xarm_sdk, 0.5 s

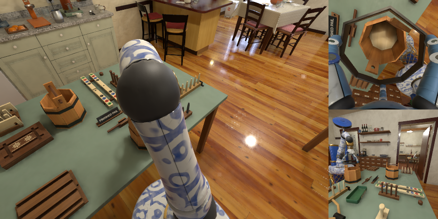R 490 -43 239, 2 0 -100, -98 -21 -1, 142, tips 0 -95 138, 83 47 138, -83 47 137. Base. Camera 11 113 731, 61 -33 -72, -47 -88 0
arm.set_servo_cartesian([490.5, -43.1, 238.9, -179.2, -0.4, -77.9])
arm.set_gripper_position(850)
arm.move_thumb(0.0, -94.9, 138.2)
arm.move_index(82.6, 46.7, 137.8)
arm.move_middle(-83.2, 46.9, 137.3)
base.move(0.0, 0.0, 0.0)

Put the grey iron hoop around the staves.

arm.set_servo_cartesian([490.1, -42.7, 231.6, -179.2, -0.3, -77.8])
arm.move_thumb(1.0, -57.8, 148.6)
arm.move_index(48.0, 20.3, 148.8)
arm.move_middle(-49.2, 21.8, 149.3)
base.move(0.0, 0.1, 0.0)
